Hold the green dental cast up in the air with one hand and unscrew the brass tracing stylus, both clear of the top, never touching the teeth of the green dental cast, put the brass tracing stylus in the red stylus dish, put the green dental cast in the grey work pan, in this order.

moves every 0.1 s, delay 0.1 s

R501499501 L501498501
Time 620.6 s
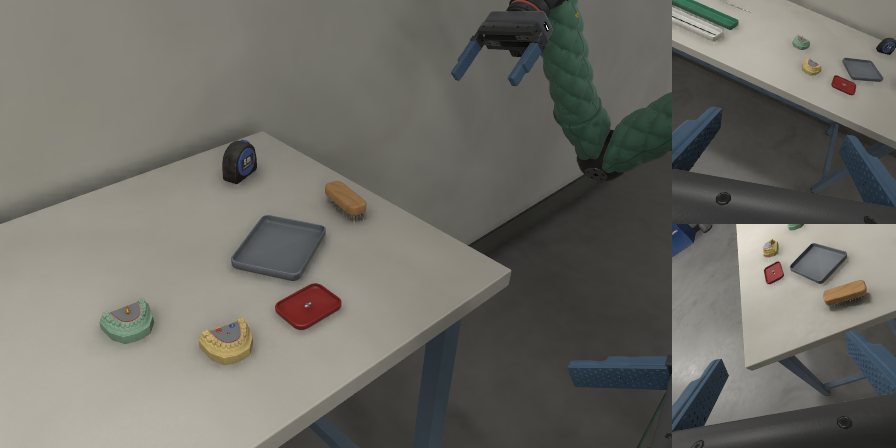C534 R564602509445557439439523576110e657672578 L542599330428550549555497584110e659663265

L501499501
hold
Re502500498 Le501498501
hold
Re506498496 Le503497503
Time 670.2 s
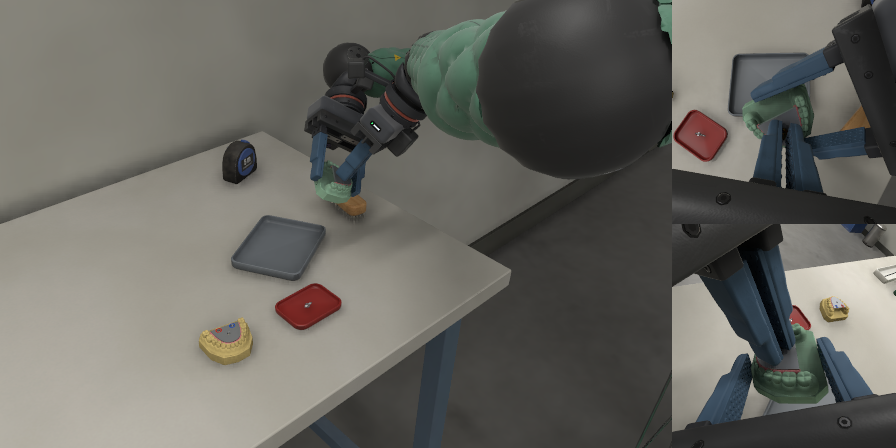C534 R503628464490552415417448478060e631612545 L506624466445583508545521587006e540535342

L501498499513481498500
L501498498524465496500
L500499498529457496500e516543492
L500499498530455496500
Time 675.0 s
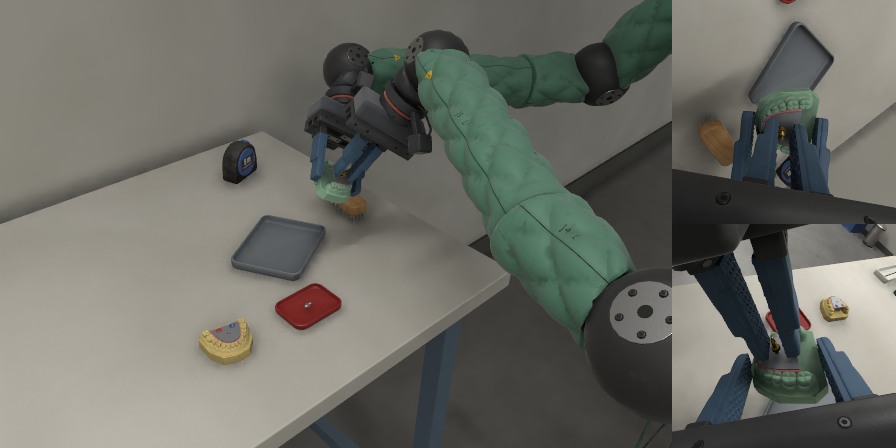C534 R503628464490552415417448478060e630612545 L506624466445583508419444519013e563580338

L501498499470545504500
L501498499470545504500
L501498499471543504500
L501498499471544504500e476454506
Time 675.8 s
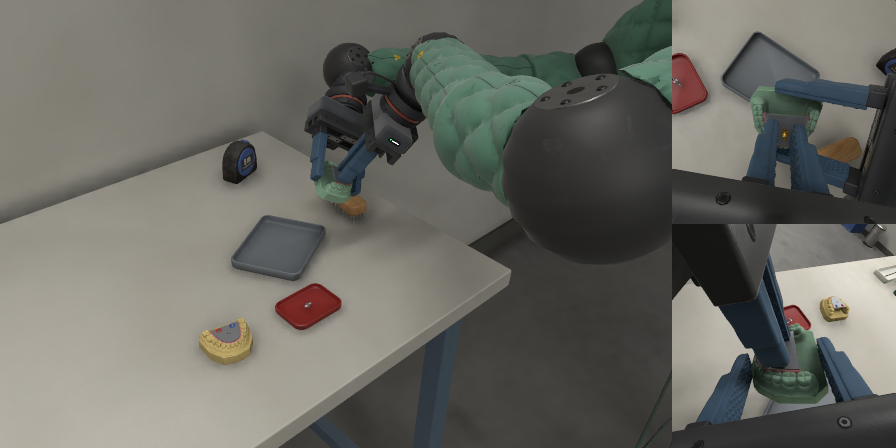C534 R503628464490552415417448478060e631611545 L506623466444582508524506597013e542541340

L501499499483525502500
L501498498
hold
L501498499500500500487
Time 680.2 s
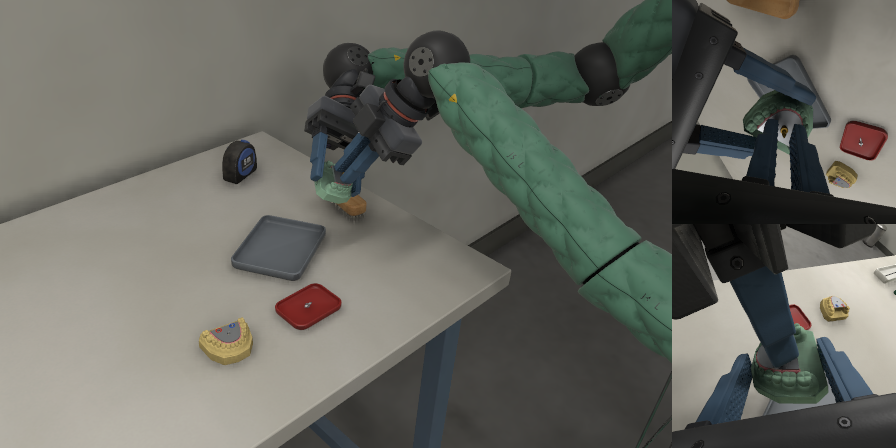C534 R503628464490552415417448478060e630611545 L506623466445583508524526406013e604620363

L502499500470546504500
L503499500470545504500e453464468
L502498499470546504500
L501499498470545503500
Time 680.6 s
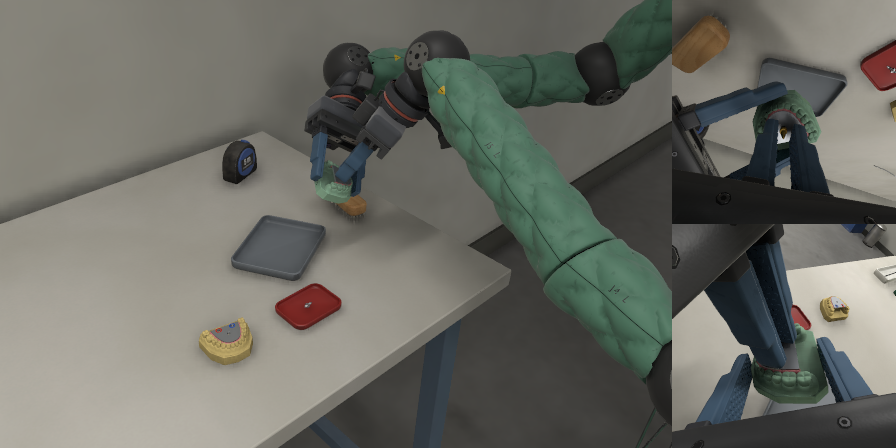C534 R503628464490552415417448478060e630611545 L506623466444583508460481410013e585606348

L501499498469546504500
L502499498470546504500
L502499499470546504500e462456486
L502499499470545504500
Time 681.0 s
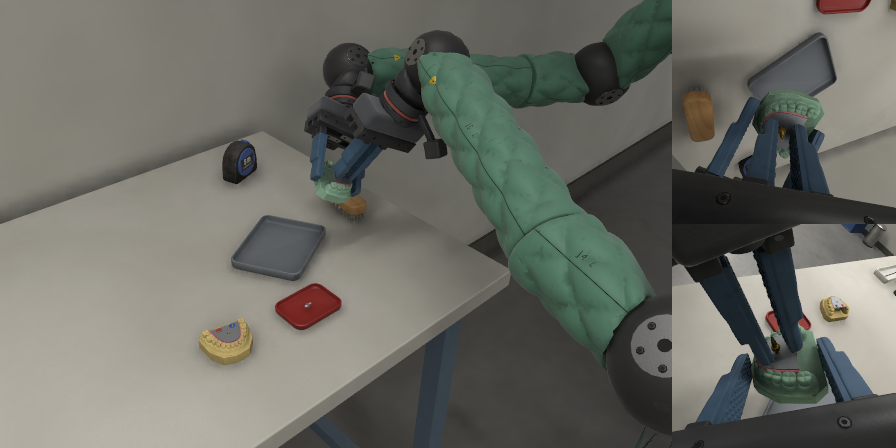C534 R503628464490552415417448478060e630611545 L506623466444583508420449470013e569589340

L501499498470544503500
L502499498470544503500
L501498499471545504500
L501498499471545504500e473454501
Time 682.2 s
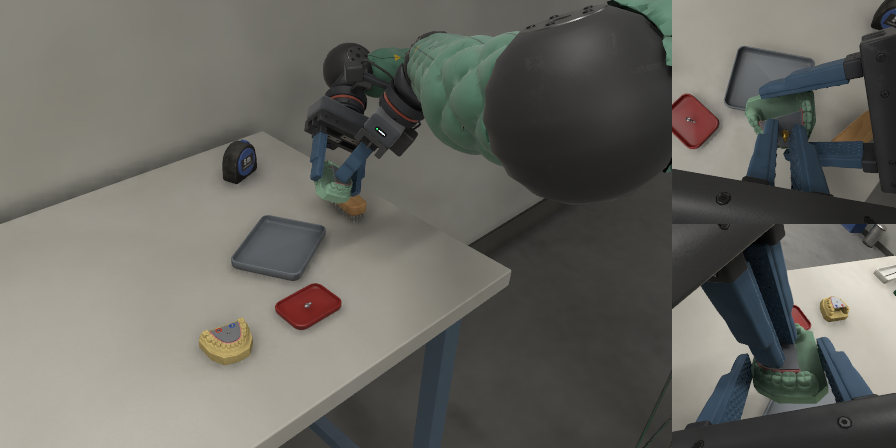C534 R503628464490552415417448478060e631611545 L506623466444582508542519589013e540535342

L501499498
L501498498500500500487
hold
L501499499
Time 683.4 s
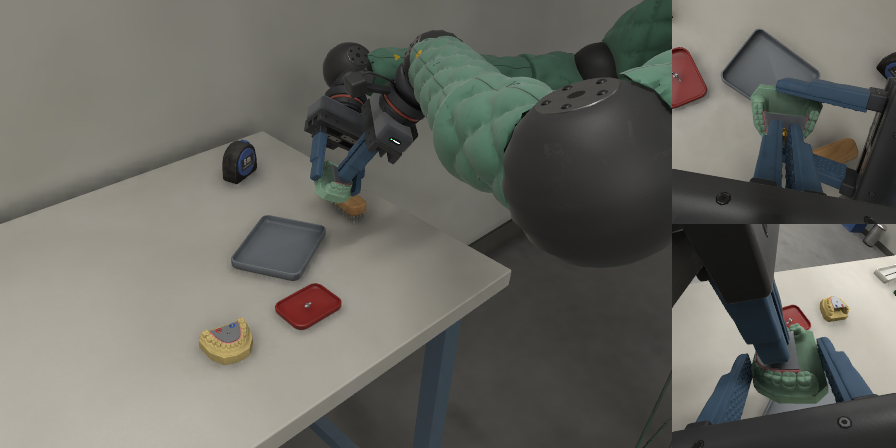C534 R503628464490552415417448478060e630611545 L506623466445583508479477595005e549556337

L501499499530455496500
L501498499529456496500e523542504
L500499499529455496500
L500499499529455496500
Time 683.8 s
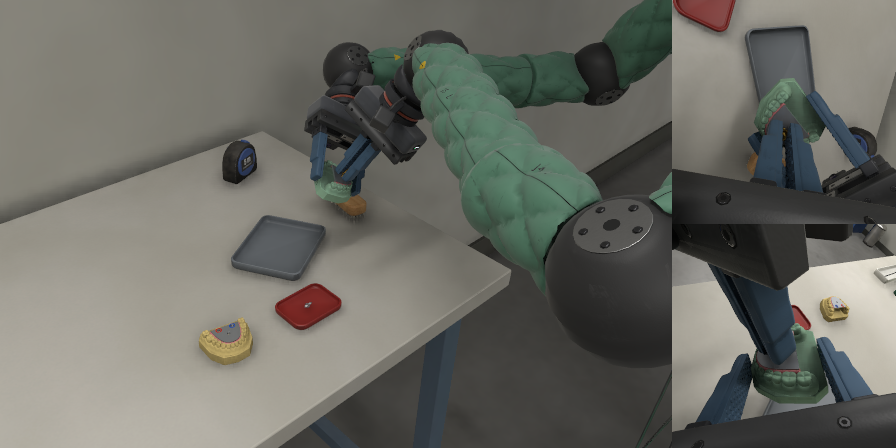C534 R503628464490552415417448478060e630611545 L506623466445583508423446535006e560575337

L500499499530455496500
L500498499529456496500
L500498499529456496500e530539516
L500499499530456496500
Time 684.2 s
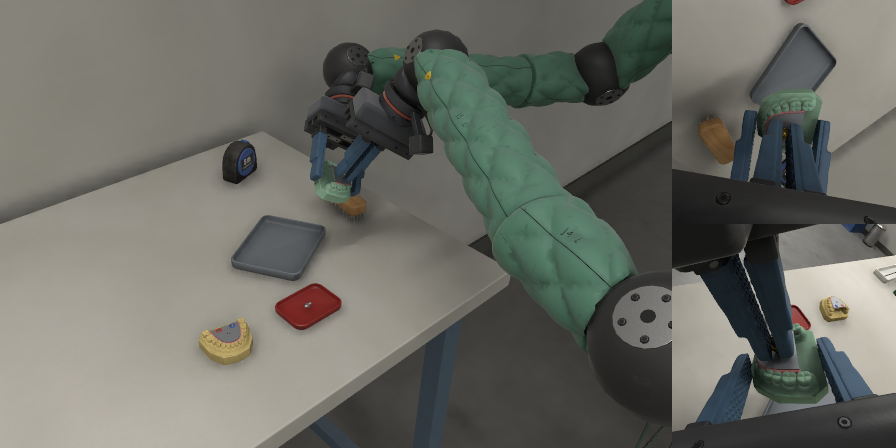C534 R503628464490552415417448478060e630611545 L506623466446584508420451466006e573594342

L500499499529456496500
L500498499529455496500
L500498499529456497500e537534529
L500499499529456497500
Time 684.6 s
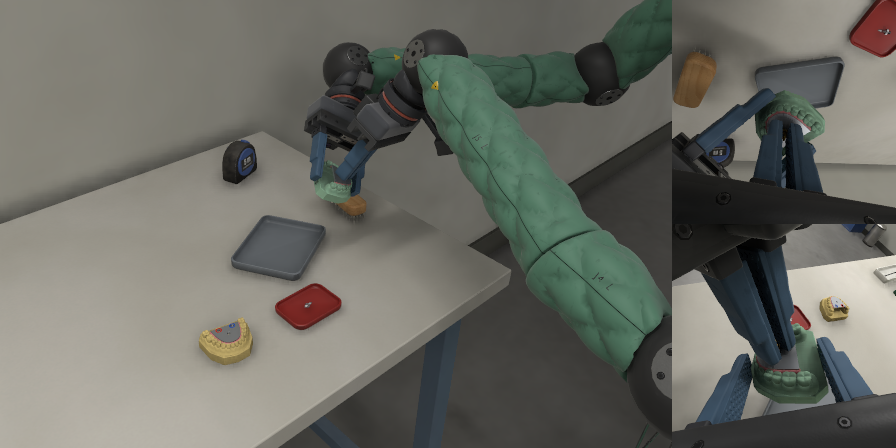C534 R503628464490552415417448478060e630611545 L506624466446584509469490406006e590611352

L500498499529456496500
L501497499529455496500e541527541
L501497499530455496500
L501497499530455496500
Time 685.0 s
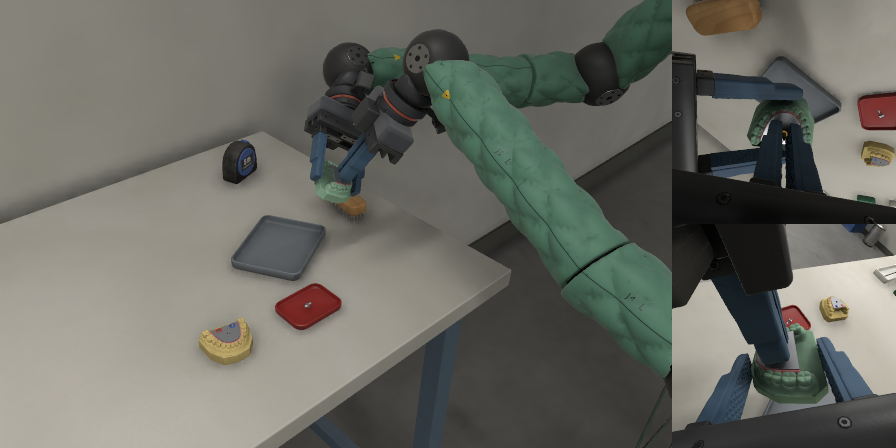C534 R503628464490552415417448478060e630611545 L506623466446584509534531411006e609623368

L501497499529455496500e542516552
L501496499527458497500
L501497498517474499500
L501498498506490500500
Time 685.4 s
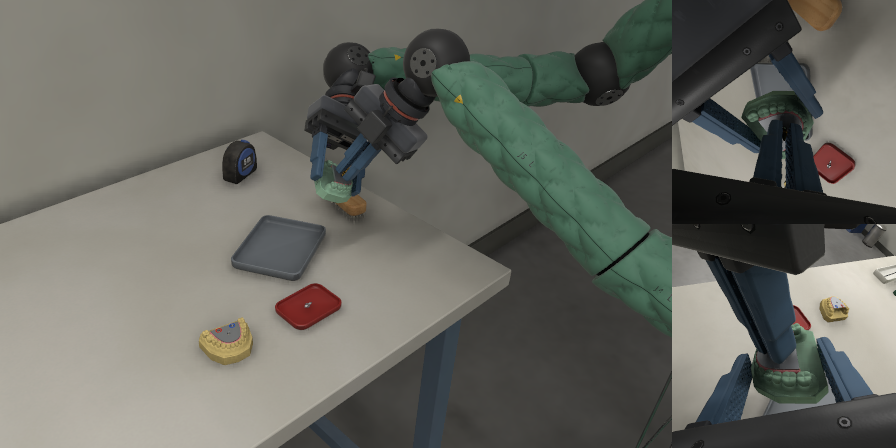C534 R503628464490552415417448478060e630611545 L506623466445583509574553459006e626629387

hold
hold
hold
hold
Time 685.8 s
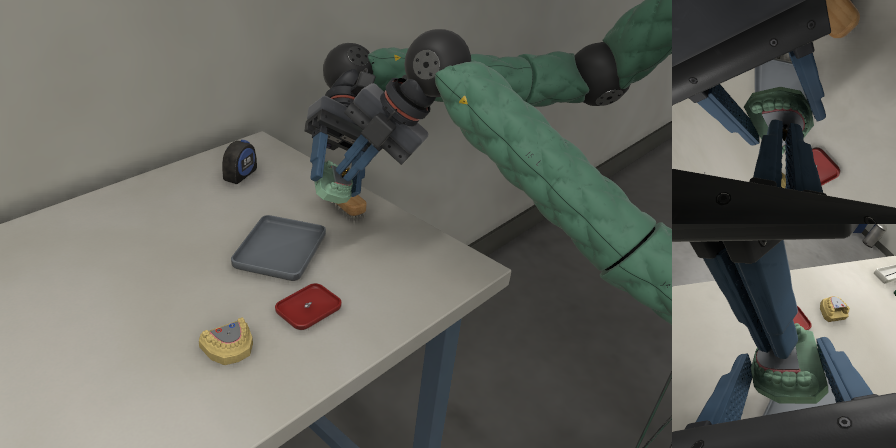C534 R503628464490552415417448478060e630611545 L506623465445583509574554460006e626629387

L502497501
L502497501
hold
hold
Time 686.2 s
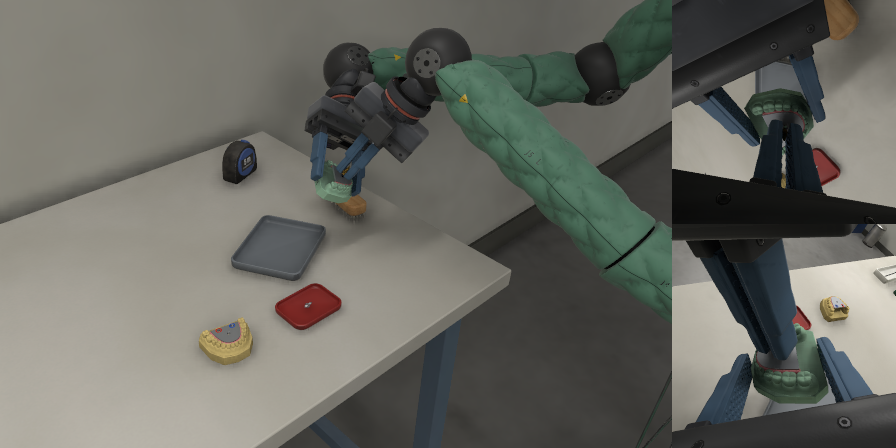C534 R503628465490552415417448478060e630611545 L506623466445583509574554460006e626629388

hold
L506491498
L511484496499501500500e495498499
L510483488496504499500e489497492
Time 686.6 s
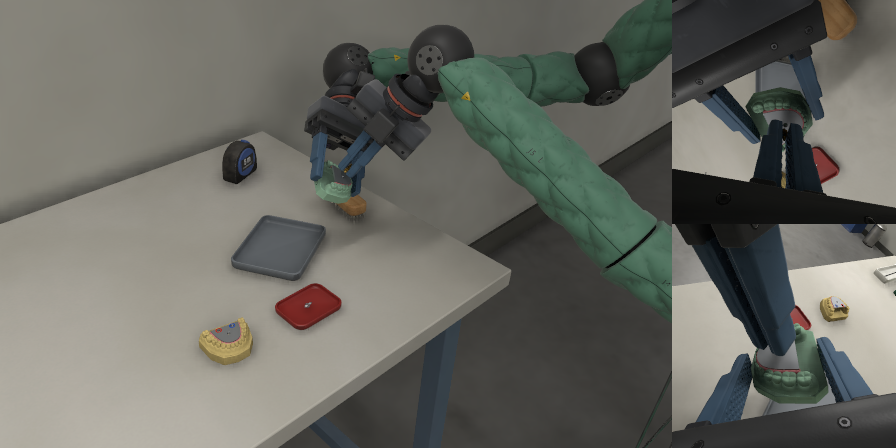C534 R503628464490552415417448478060e630611545 L508620465445583509574553459006e626629387

R500498499500501499500 L505488478491507497500e482496484
R496500498498503497500 L496499473488510496500e477494479
R491502497497506494500 L489509472487511496500e475493476
R486503497496509490500 L486513472487511496500e475492475
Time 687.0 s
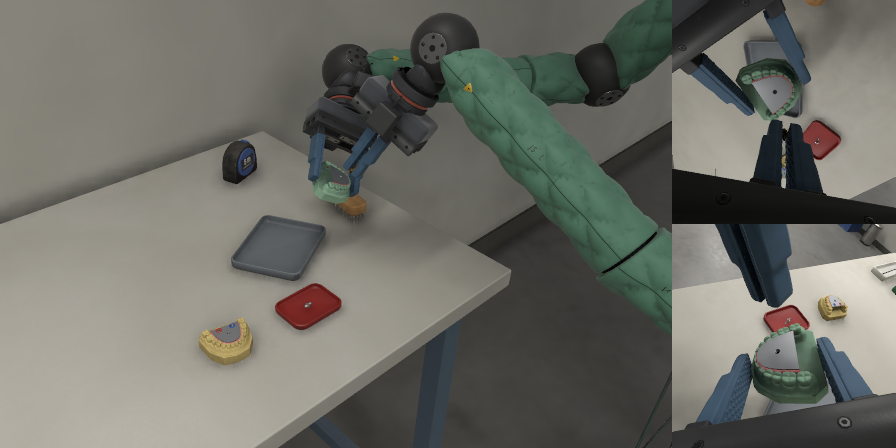C534 R501629464488550414414452483060e629612543 L507619455449586502569542442006e619627378

R484503497495510488500 L486514472487511496500
R483503497495511488500 L486514472487512496500
R483504497495512488500 L488516473486511496500
R483503497495512488500 L489517475486511496500
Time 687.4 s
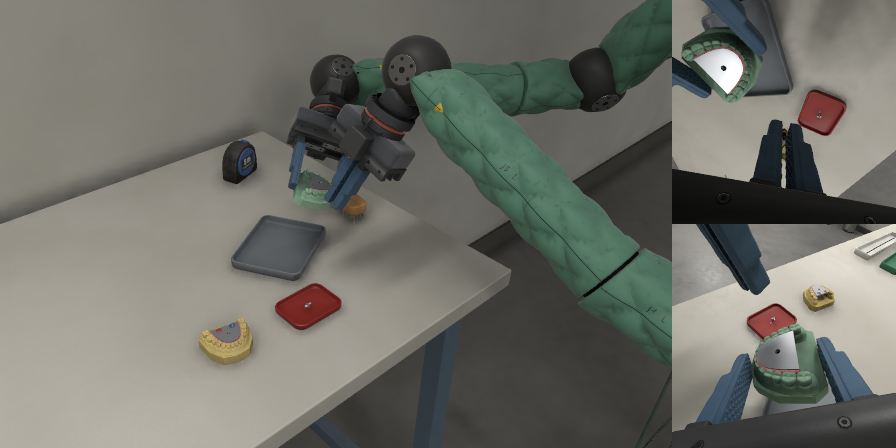C534 R492631463483546413405470503060e626612538 L500627443455589491559522422006e611624366

R484504497495511488500 L489520477487511496500
R483504497495511488500e487500482 L490527478487512496500e483490479
R483504497495512488500 L492533481488511496500e486491482
R483503497495511489500 L494537486491507497500e493495490
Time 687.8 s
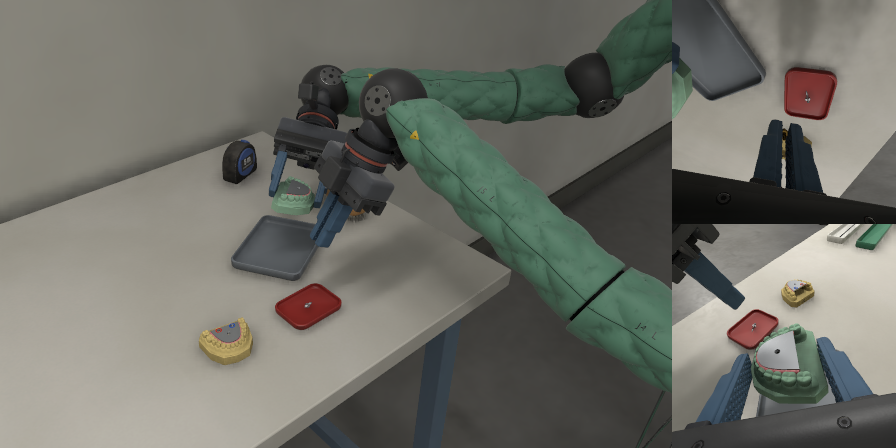C534 R486634462477543413403487519060e623613532 L496638435458589482547505412006e605621357

R485503498496509491500 L497536492495504499500e499499497
R490502498497507493500 L500528498e501501501
R494500499498506494500 L502519499
R497499500 L502510499
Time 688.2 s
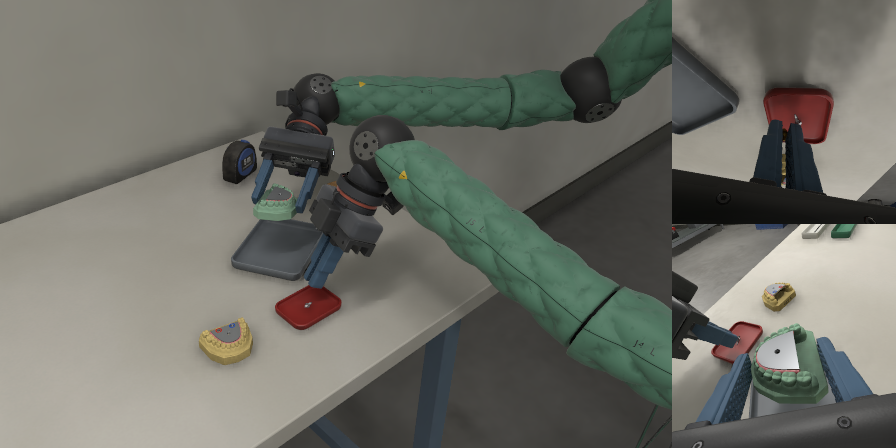C534 R480635462472542413405500530060e621613529 L495651433458588479544500410006e607621355

hold
hold
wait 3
L500499499
R502497500
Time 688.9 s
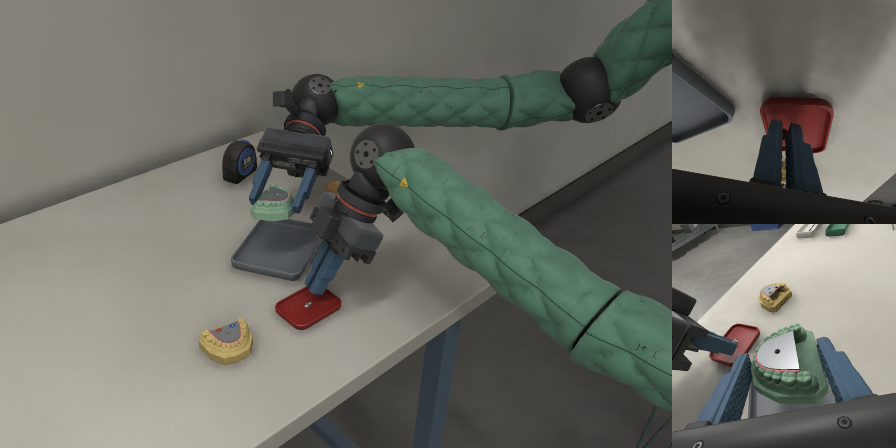C534 R480635462472542414405500531060e621613529 L495653433458588480544500410006e607621355

hold
L501498499
hold
L501498498
L503494496
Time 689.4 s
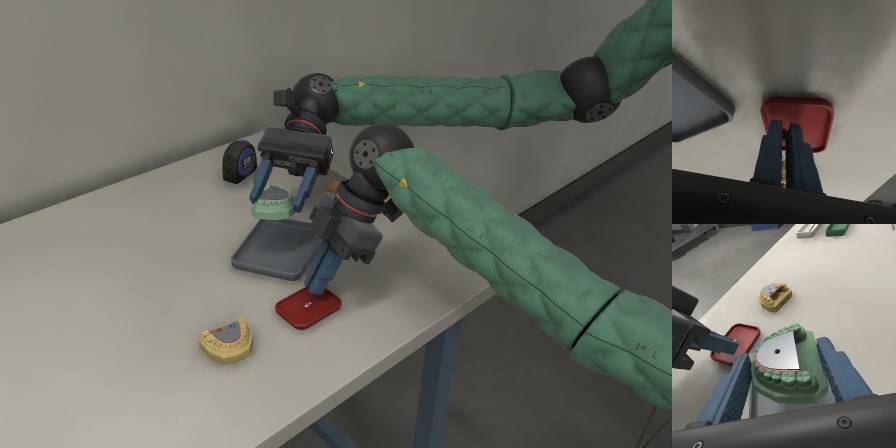C534 R480635462472542414405500531060e621613529 L495652433458588480544500410006e607621355

L505491493
L505496493
L504502494
L503503497
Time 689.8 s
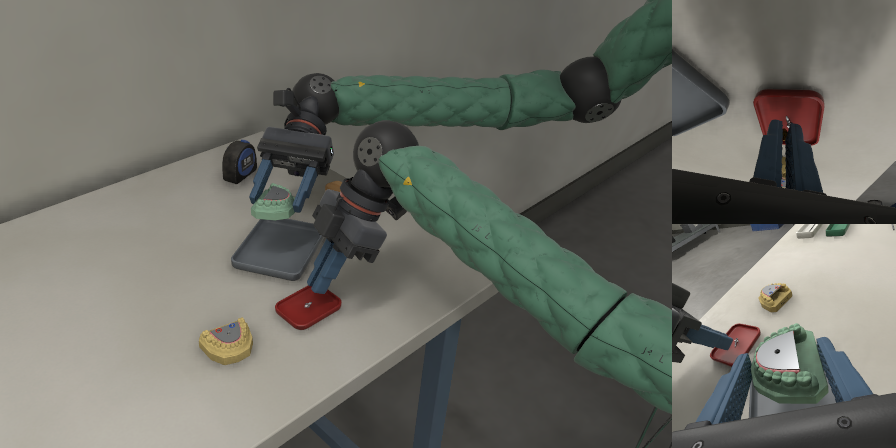C534 R480635462472542414405500531060e621613529 L497651431458588480544500410006e608622353

hold
hold
hold
L501500499500501500500
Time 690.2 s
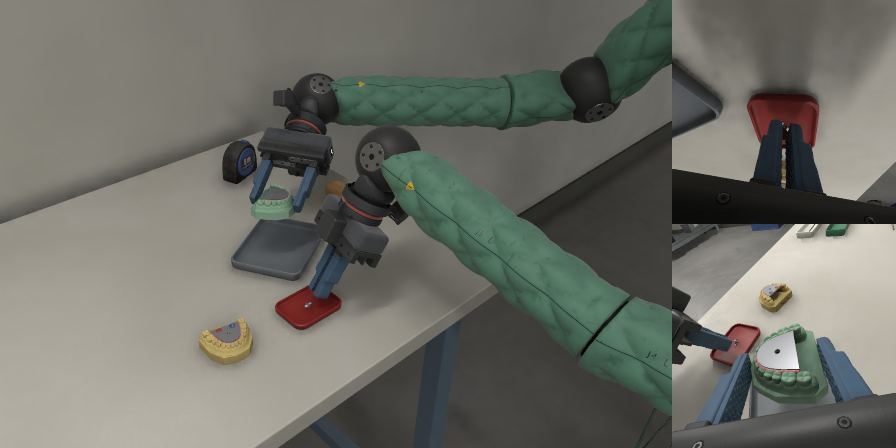C534 R480635462472542414405500531060e621613529 L497652430458588480544500410006e609622353

L501502498
L502503498
L502503499
L502503499499500499500
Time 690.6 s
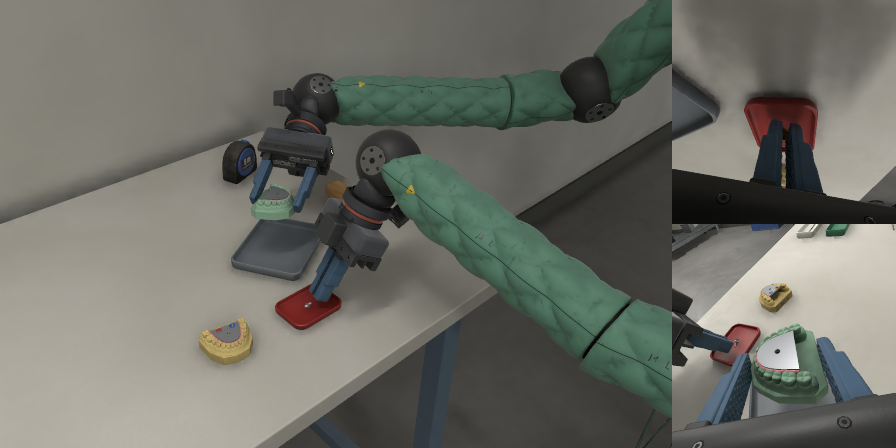C534 R480635462472542414405500531060e621613529 L497654430458588480543500410006e609622352

L501503499
L501502499500500500500
hold
L501499499
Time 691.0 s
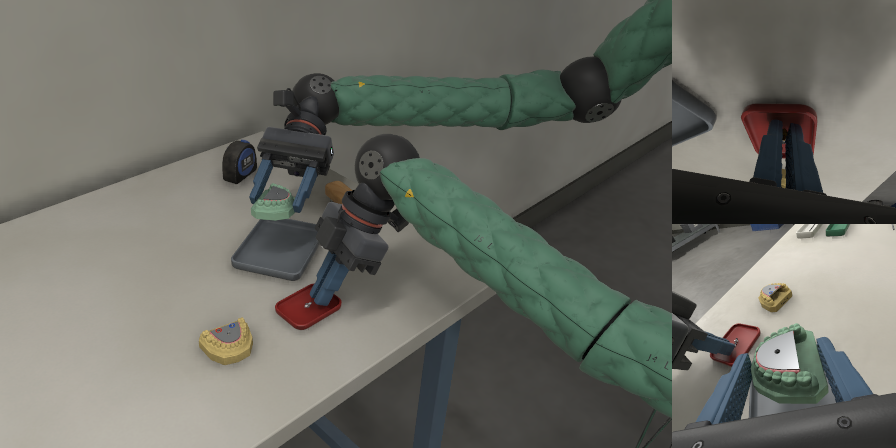C534 R480635462472542414405500531060e621613529 L497655430458588479543499410006e609622352

hold
hold
L501498499500500500510
L501499499500500500508
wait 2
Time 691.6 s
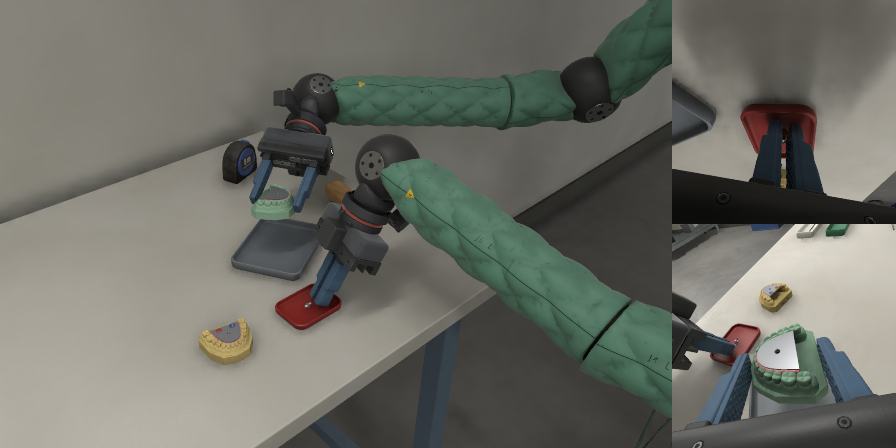C534 R480635462472542414405500531060e621613529 L497655430458589479543499410014e609622353

L501498500
hold
hold
hold
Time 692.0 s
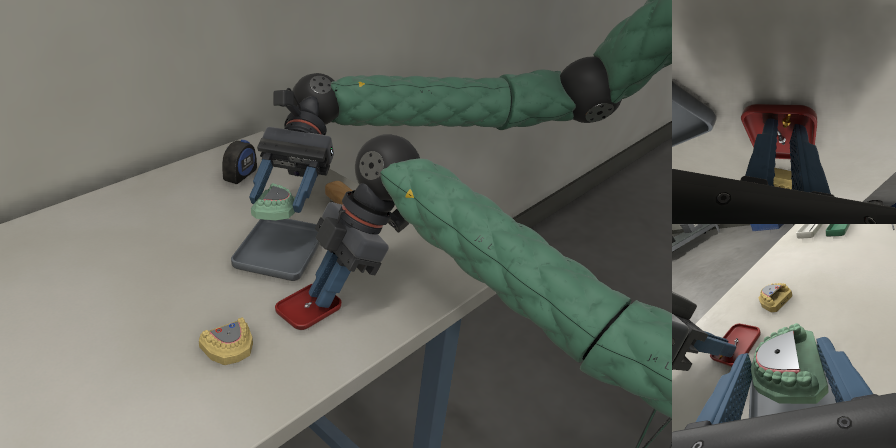C534 R480635462472542414405500531060e621613529 L497655430458589479543499410014e609622353

R501508499 L502489499
R501518499 L502478499
R501524499 L503466500e489494502
R501524500500500500500 L505459500500500500526e487493501
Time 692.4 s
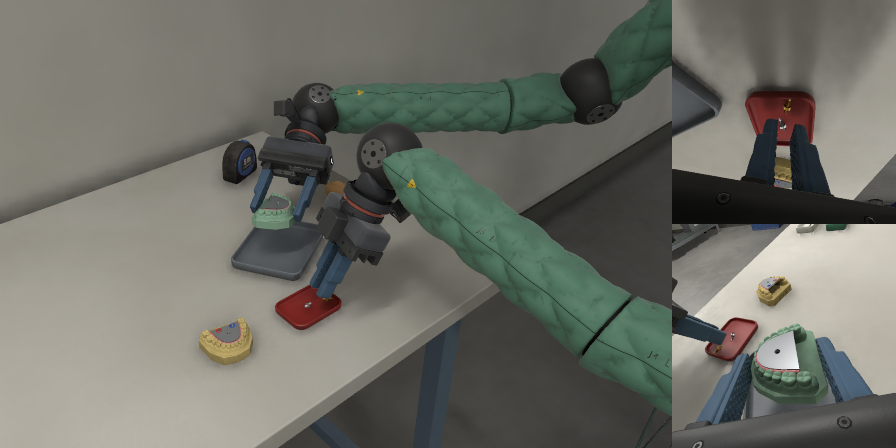C534 R480642462472542413405500531060e621614528 L498647430458589479543499410014e608621352

R501520500 L508456497e489494499
R501514499 L512461492e493497496
R501507499 L514471488e498498493
R501501499 L514482486
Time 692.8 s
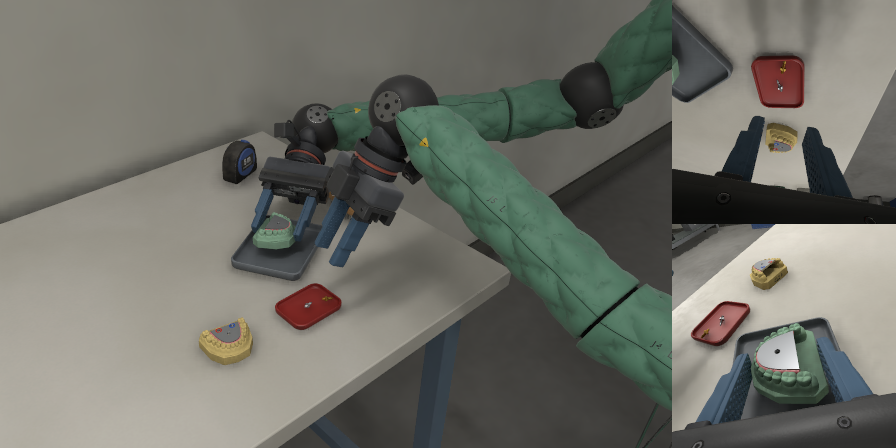C534 R480650462472542413405501531060e621614526 L502631427458588480543500410040e606620349

L509492490
L503497496
hold
hold
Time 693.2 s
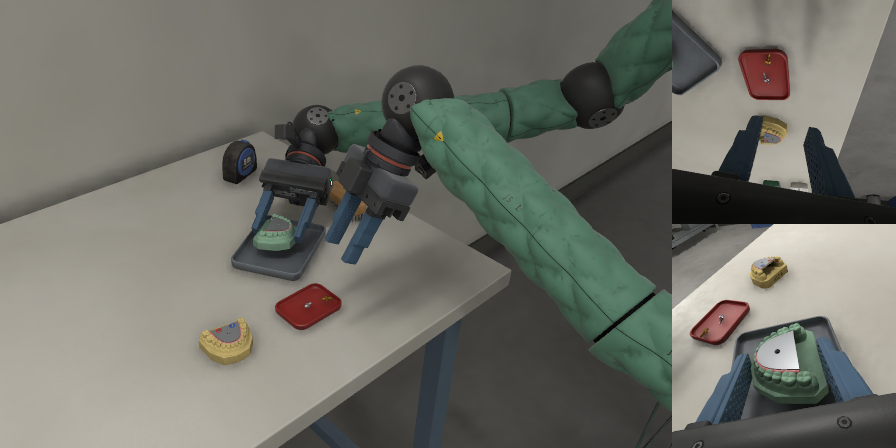C534 R480650462472542413405500531060e621614525 L504630425458589479543499410040e607620347

hold
R502500500
R502502500500500501500
R502503500
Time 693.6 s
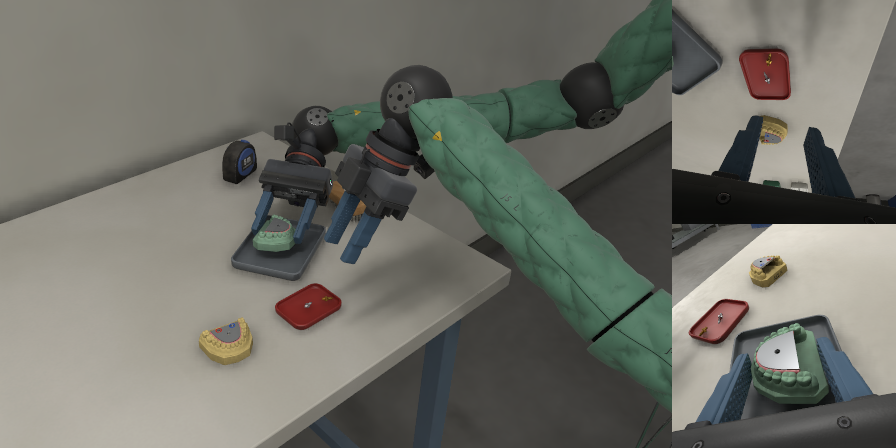C534 R480651462472541413405500531060e621614525 L504629425458589479543499410040e607620347

R501503500
R501503500
R501502500
R502502500
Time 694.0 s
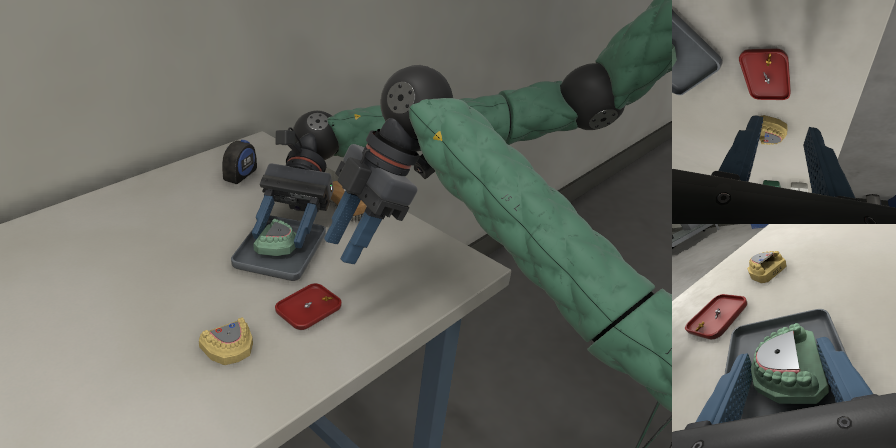C534 R480652462472541413405500531060e621615525 L504630425458589479543499410040e607620347

R502502500
R501503499
R501503499
R501498499
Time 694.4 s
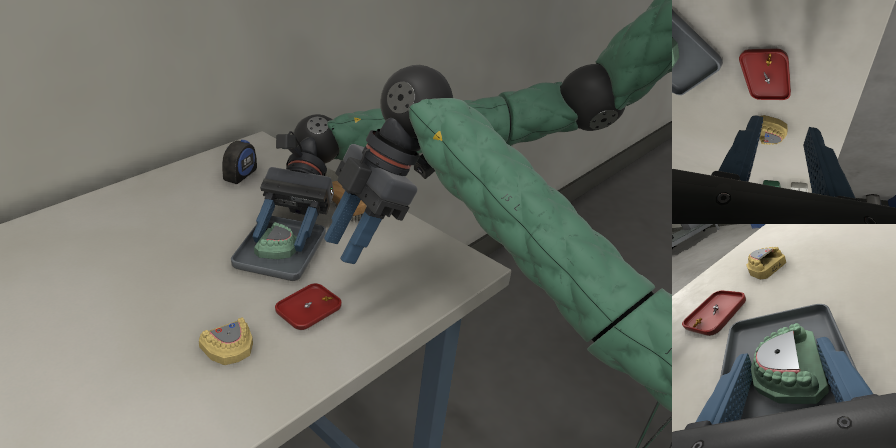C534 R480654462472541413405500531060e621615524 L504629425458589479543499410040e607620347

hold
R501498500
hold
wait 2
R501498500500500501510
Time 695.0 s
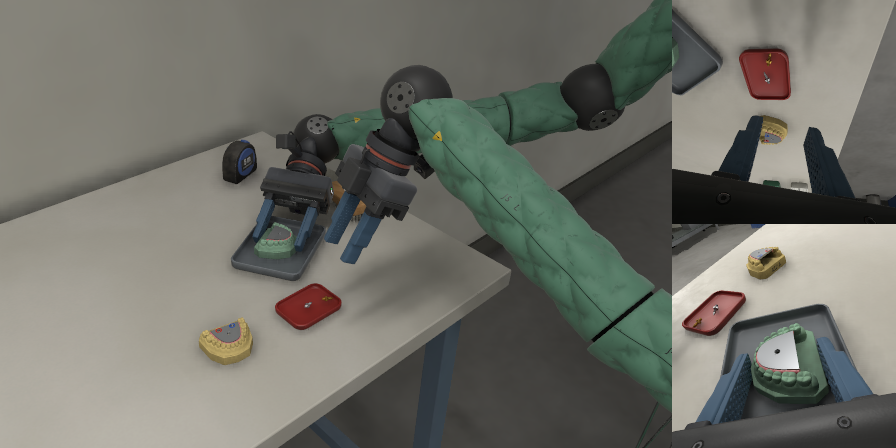C534 R480654462472541413405500531060e621615525 L504630425458589479543499410040e607620347

R501498500500499501509
hold
R501493500501500500500
R502483502
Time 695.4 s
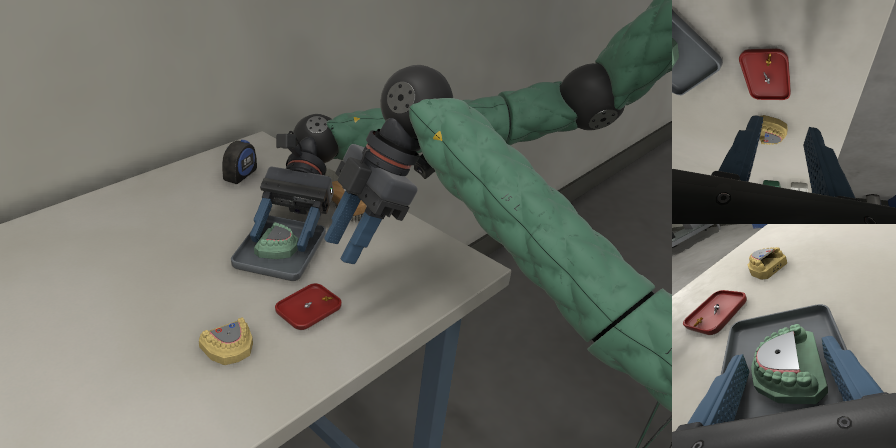C534 R480652462472542414405499530069e621614525 L504630425458589479543499410040e607620347

R504471507
R505461511500500500540
R506457516499500500540
R507459520499500500540e499493515
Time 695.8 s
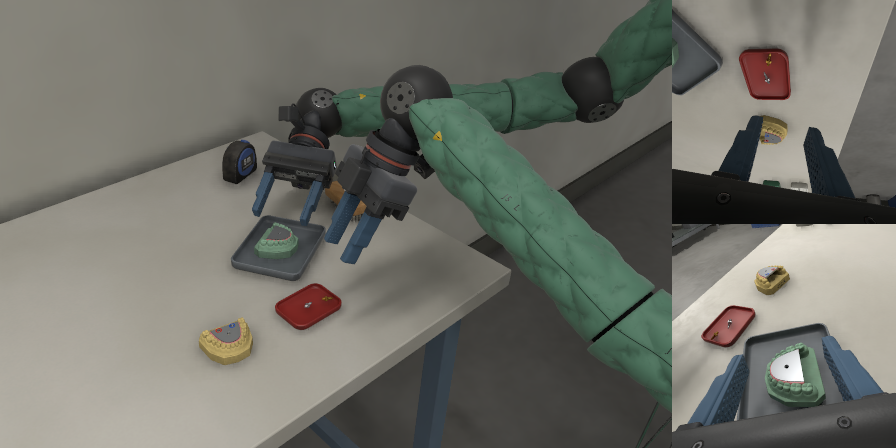C534 R482638467472542414405499531090e623613533 L504629425458589479543499410040e607620347

R508466519500500500520e499494512
R506472515e498494510
R504483509
R502493503
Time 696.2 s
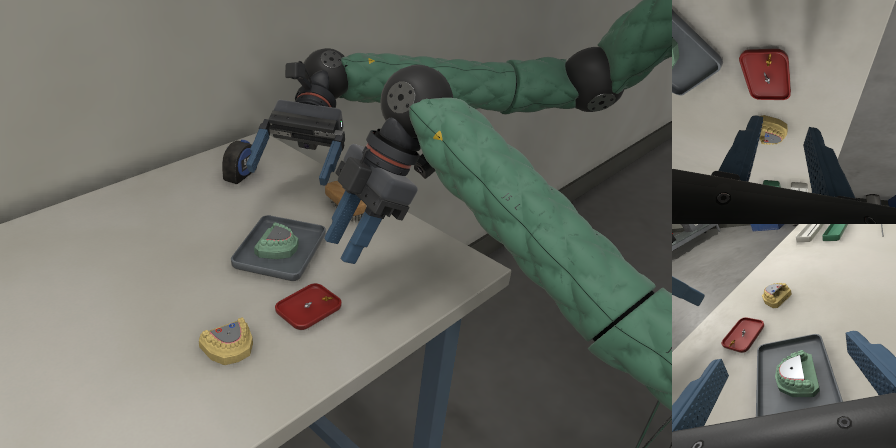C534 R484627474472542414405499531110e625611539 L504629425458589479543499410040e608620347

hold
R501498498
hold
hold
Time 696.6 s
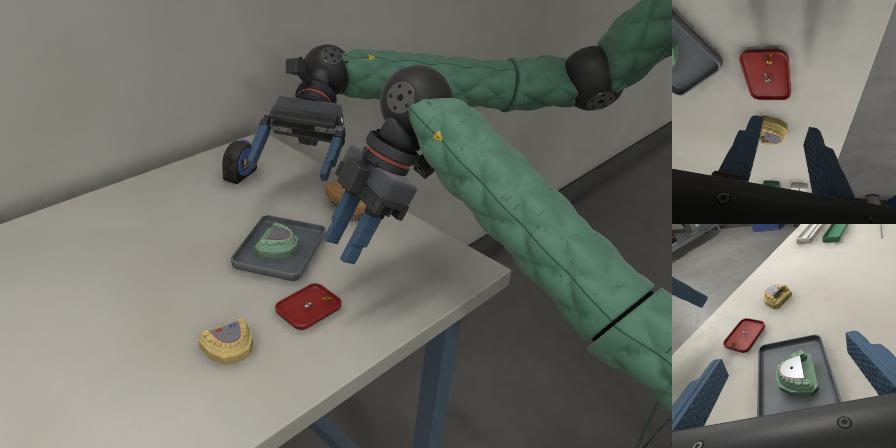C534 R484627474472542414405499531110e625611539 L504630425458589479543499410040e607620347

hold
hold
hold
hold
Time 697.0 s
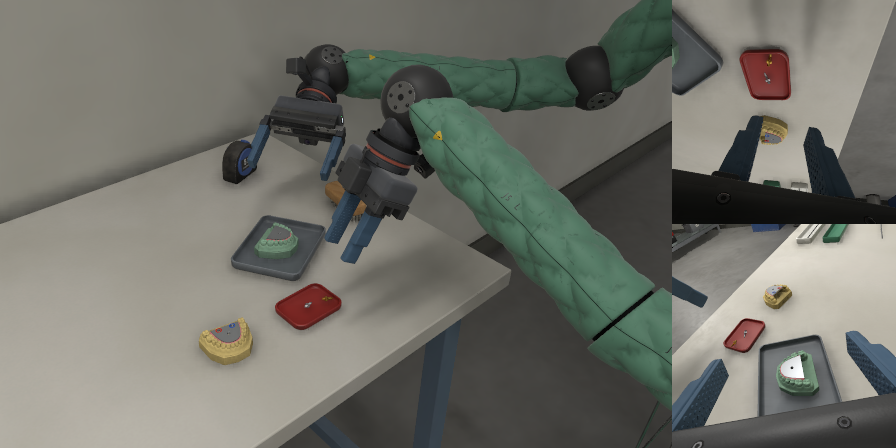C534 R484627474472542414405499531110e625611539 L504630425458589479543499410040e607620347

R501498499
done
